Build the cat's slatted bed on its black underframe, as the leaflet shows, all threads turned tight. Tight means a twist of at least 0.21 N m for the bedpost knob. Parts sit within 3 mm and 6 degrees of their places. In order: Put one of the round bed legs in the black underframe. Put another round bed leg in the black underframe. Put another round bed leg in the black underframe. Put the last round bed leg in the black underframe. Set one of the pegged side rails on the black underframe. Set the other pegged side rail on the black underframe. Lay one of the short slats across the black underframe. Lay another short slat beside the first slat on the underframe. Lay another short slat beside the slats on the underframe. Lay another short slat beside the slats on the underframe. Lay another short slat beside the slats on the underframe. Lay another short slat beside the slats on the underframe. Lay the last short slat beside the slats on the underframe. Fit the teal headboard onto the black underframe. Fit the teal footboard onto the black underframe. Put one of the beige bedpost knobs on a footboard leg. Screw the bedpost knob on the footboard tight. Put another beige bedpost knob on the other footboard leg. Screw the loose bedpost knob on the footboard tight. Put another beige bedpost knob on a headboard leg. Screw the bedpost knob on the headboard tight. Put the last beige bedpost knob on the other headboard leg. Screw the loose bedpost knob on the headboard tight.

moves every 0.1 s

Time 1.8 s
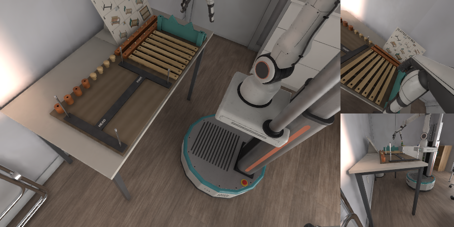C558 R547645496500600499411501546137t521485675i530648677m506649678r482650673l460647646e618548396

hold
hold
Ri501500500m501500500r500485502l500497502
Ri503500500m502500500r501441491l502469509
Ri503500500m503500500r502417458l509424494
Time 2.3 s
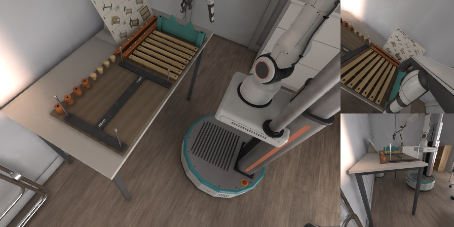C558 R547645496500600499411501546137t521485675i532648677m507649678r483606670l462625654e618548396

Rr503431425l510415454
Rr502470436l506447436
Rl501486452
Rr501500492l500500482
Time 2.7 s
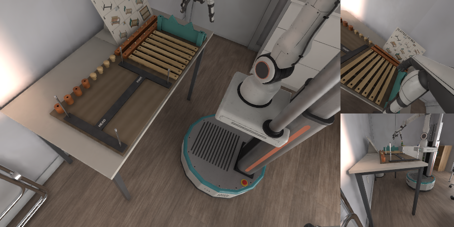C558 R547645496500600499411501546137t521484675i533648677m509649678r485557596l469554591e618548396

Rr501500497l501500496
Rl501500497 B501505496
B503517487
B505533475
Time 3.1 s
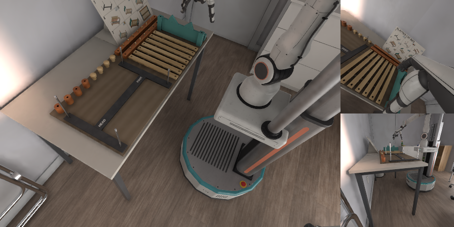C558 R548646495500600499412501548137t521484675i533648677m509649678r486557594l470554587e616548394

R498499497l501501498 B507545465
Ri501500500 B509552460
B509552459
Rl500501499 B508545464
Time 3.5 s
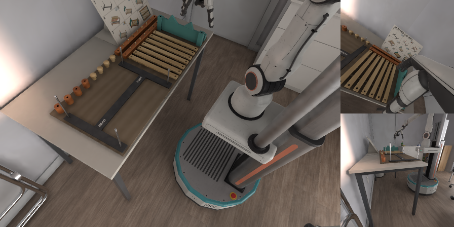C558 R546645486500600499419501558137t521484675i534648677m509649678r486557594l470555586e603548378

B505533473
B503518485
hold
hold
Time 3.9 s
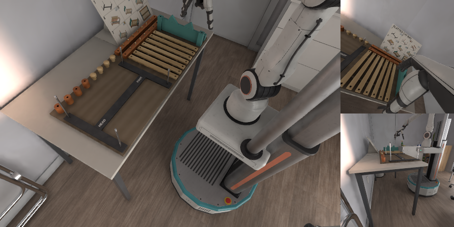C558 R546645484500600500421501561137t521484675i534648677m509649678r486557594l470556585e597548372

hold
hold
hold
hold
hold
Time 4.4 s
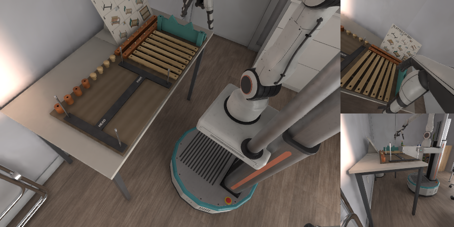C558 R546645484500600499421501561137t521484675i534648677m509649678r486557594l470556585e597548373

hold
hold
R500499500e500505498
Re501510496
R500499499e501514495
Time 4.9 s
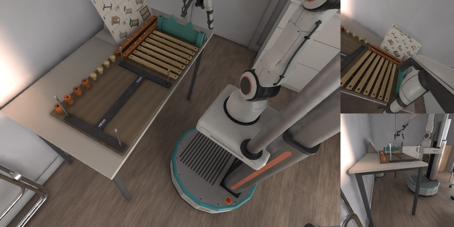C558 R546645484500600499421501561137t521484675i534648677m509649678r486557594l470556585e598550372

Re501515495
Re501518495
R500498500e501519496
Re501520496
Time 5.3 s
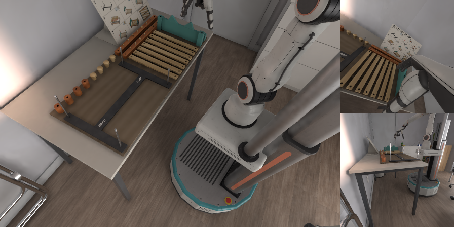C558 R546645484500600499421501561137t521484675i534648677m509649678r486557594l470556585e598557370

Re501520496
Re501521497
R501500500e500521497
Re500519498
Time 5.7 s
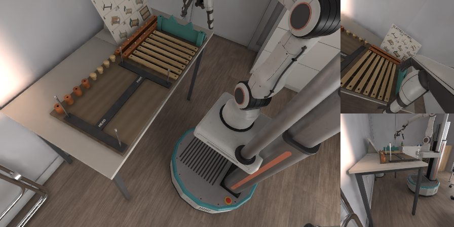C558 R546645484500600500421501561137t521484675i534648677m509649678r486557594l470556585e598566368

Re500517499
Re500514499
R500500499e500511499
R500500499e500507500
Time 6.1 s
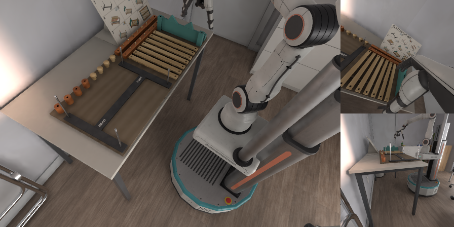C558 R546645484500600499421501561137t521484675i534648677m509649678r486557594l470556585e599573367

Re500504500
hold
R500500500
hold
hold
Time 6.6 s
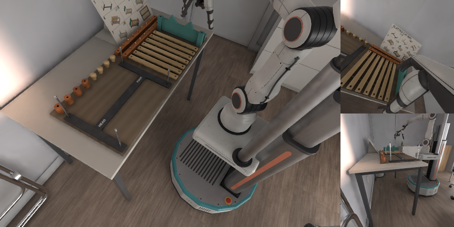C558 R546645484500600499421501561137t521484675i534648677m509649678r486557594l470556585e599574367

R497493499t500505501i500492501m500494500
R493487497t500511501i500486501m500489500
R484492492t500511501i500487500m500488500
R474501487t500512500i500489500m500488500
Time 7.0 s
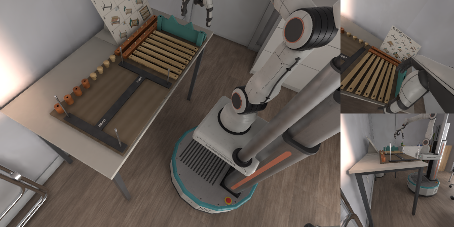C558 R543642482500600499421501561121t521494677i534634678m509639678r486557594l470556585e599574367

R463510483500501500500t500512500i500488500m500488500
R456513481t500512500i500488500m500488500
R453515479t500513500i500488500m500488500
R453515480500501501500t500512500i500488500m500488500
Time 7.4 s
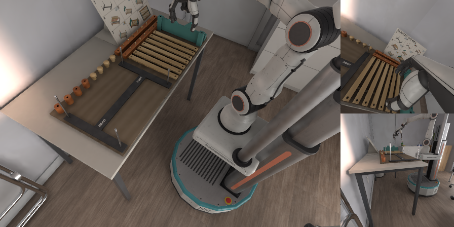C558 R525647474501600499422502562091t522509677i534620678m509623678r486557594l470556585e601574366

R452516479t500511500i500488500m500488500
R452516479t500510500i500488500m500488500
R453515479t500510500i500488500m500488500
R452515479500501502500t500509500i500495500m500488500
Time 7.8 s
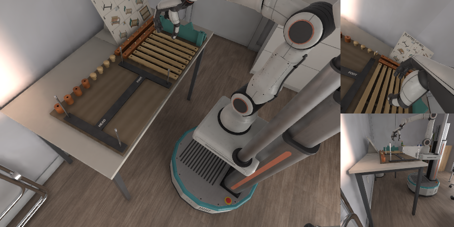C558 R505654464502600499422502563062t521523677i534604678m509608678r486557594l470556585e600573371

R452515479t500509500i500495500m500495500
R453515479500501501500t500509500i500497500m500495500
R453515479t500505499i499494499m500496499r500500498l500500499
R453515479t500499500i500499500m500498500r499500500l501500500
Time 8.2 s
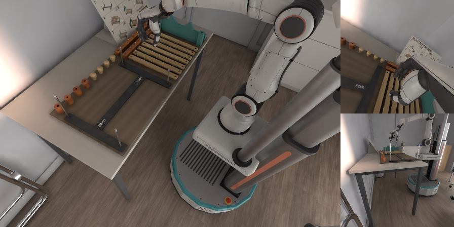C558 R485661454502600499423502564044t522534676i534598678m509599678r486557594l470556585e593573377

R453515479500501502500t500502500i500499500m500499500l501500500
R454515479t501514498i500494499m500494499r500501498l500500498
R453515479t500501500i500501500m500499500r501500500l500499500
R452515480500501501500t500498500i500502500m500501500r500500501l500500501
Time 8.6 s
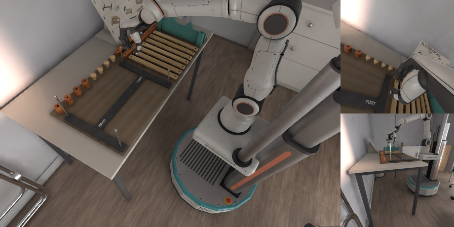C558 R464667444501600499424501565033t522541675i533594677m509595677r486557592l470555583e581575382

R453515480t499494501i500504501
R453515479
R453515479
R454515480500501502500
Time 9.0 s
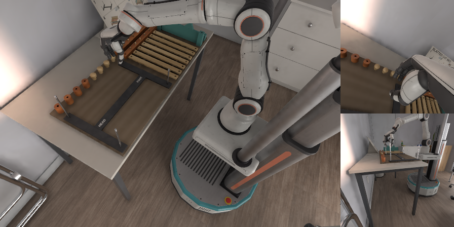C558 R444674435502600499425502566042t521535676i533598678m509598678r486557594l470556585e566580385

R454515480
R454514480500501501500
R454514480500501501500
R454514480
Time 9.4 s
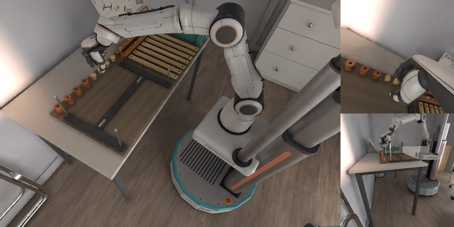C558 R424681425501600499426502567042t521535676i533598678m509598678r486557594l470556585e549588385

R459513482
R464512485500501502500
R476513490
R488514495
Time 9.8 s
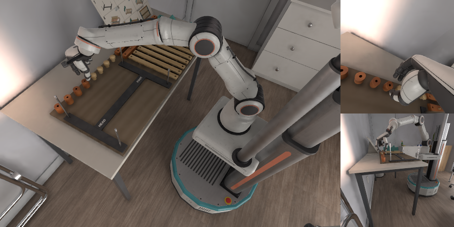C558 R408687417501600499427501568042t521535676i533598678m509598678r486557594l470556585e536599384

R496508499500500501500
hold
hold
hold
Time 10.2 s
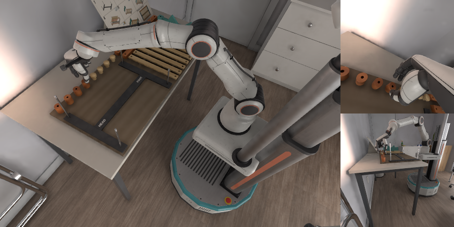C558 R407689417500600499427501568042t521535676i533598678m509598678r486557594l470556585e534600384

R501499500
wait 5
R503498501
R503497501
hold
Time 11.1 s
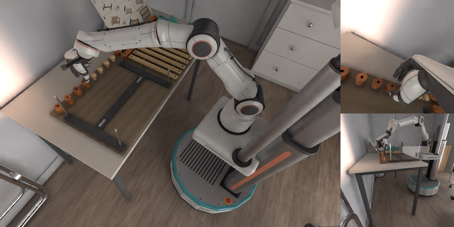C558 R407689417500600499427501568042t521535676i533598678m509598678r486557594l470556585e535599384

hold
hold
R502508500501500500500
R502516500
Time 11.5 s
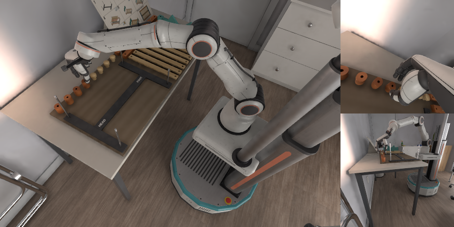C558 R407691417500600500427500568042t521535676i533598678m509598678r486557594l470556585e534600384

R502521500
R502517501t500503500i500497500m500498500
R502510501t500505500i500494500m500496500
R502504500t500505500m500496500
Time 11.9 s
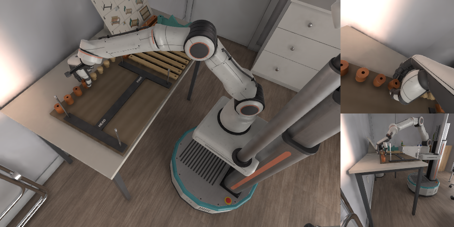C558 R408698417500600500427500568035t521539676i533594678m509595678r486557594l470556585e533601384

Rt500504500i500494500m500496500
Rt500503500i500494500m500496500
Rt500503500i500494500m500496500
Rt500499500i500499499m500496500
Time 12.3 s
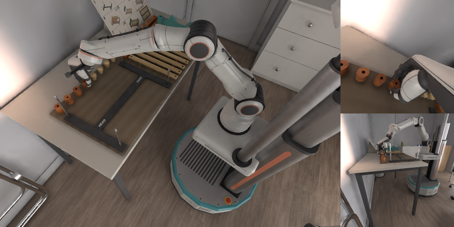C558 R408698417500600500427500568028t521541677i534589679m509590678r486557594l470556585e533601384

Rm500496500
Rm500496500
Rm500499500
Rt501514497i499495499m500496498r500500498l500500498
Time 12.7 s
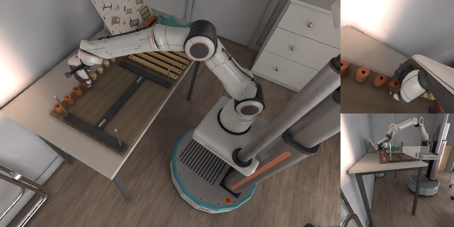C558 R408698417500600500427500568028t521539677i534589678m509588678r486557594l470556585e533601384

Rt502524493i498490497m500492496r500500496l501500496
Rt502521494r500500496l501501496
R501497500t502522494i498488497m500489496r500500496l501501496
R502488501500499500500r500500496l501501496
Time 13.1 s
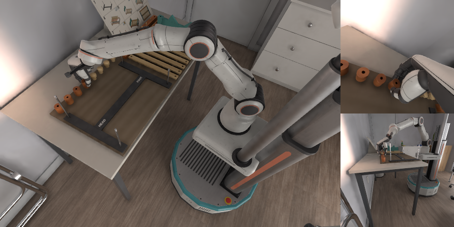C558 R408698417500600500426500568024t522543676i533589678m509587678r486557589l470557580e533601384

R505477504500497500500r500501496
R514469512500490500500t502524493i498488496m499489495r500501496l500501497
R523469519500483500500r500501496l500501497
R526474524500480500500t502525492i498487496m499488495r500501496l500501497
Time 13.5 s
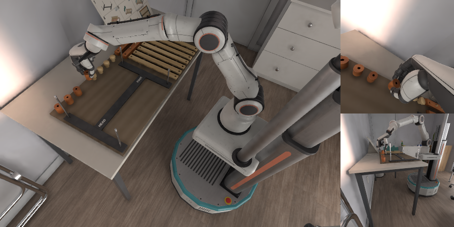C558 R414686423501600501416500554024t522543676i533588678m508587677r486558584l470558576e540595386

R526480524499480500500t502528490i498485495m500487494r500501496l500501497
R525485523499481500500t502532488i498484494m500485493l500501497
R525484523499481500500t502532489r499502498l500501498
R524484522499481500500
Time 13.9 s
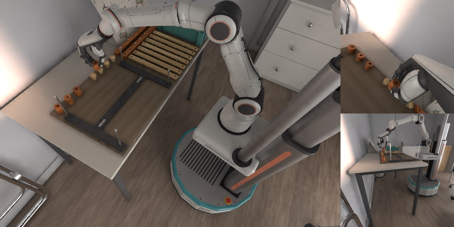C558 R423679433501600501404500527023t521543676i534588677m509587677r486560580l469559573e549589392

R524485522499481500500t503531489r499502499
R525485523499480500500
R527483525499479500500
R529482527499477500500
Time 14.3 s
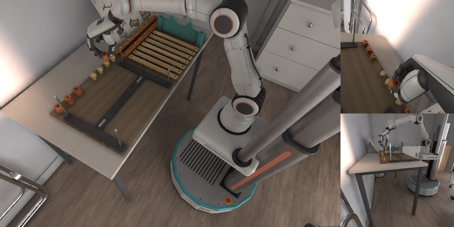C558 R434673444500600501400500497023t521543676i534588677m509587677r485561580l469559572e554588398

R532480529499475500500
R534480531499473500500
R532481529499475499500
R527485525499478499500
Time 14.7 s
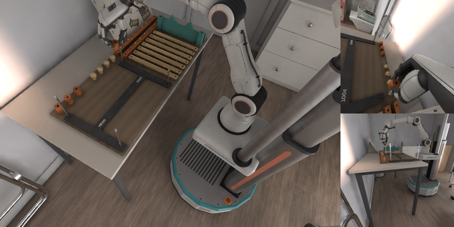C558 R446665456499600501408500460023t521543676i534588677m509587677r485561580l469559572e555591407

R519494517499485499500
R511504509498492498500
R506506503499496498500
hold
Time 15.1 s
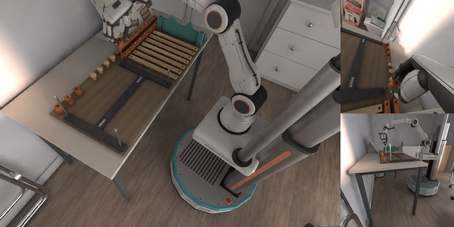C558 R450665460500600500413500450023t521543676i534588677m509587677r485561580l469559572e553595413

hold
hold
hold
hold
R501499500
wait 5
R501500499
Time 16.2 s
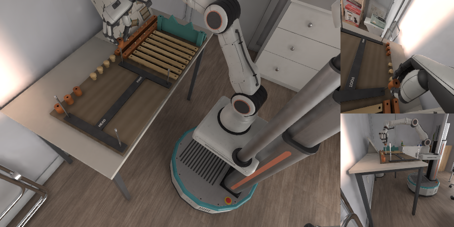C558 R450665460500600500413500450023t521543676i534588677m509587677r485561580l469559572e553595413

hold
hold
hold
R499500500499500500500
R498502500498500500500
